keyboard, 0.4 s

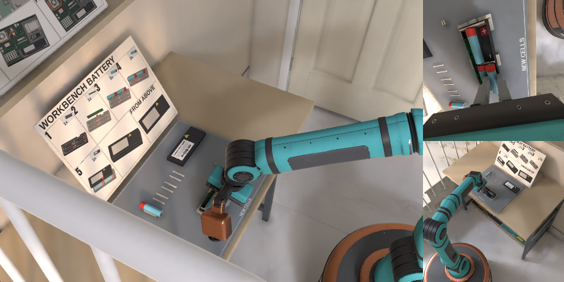R 22 1079 701, -23 97 12, 85 26 -46, 17. Camera 1940, 0 76 65, 100 0 0

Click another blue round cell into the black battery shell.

> z14
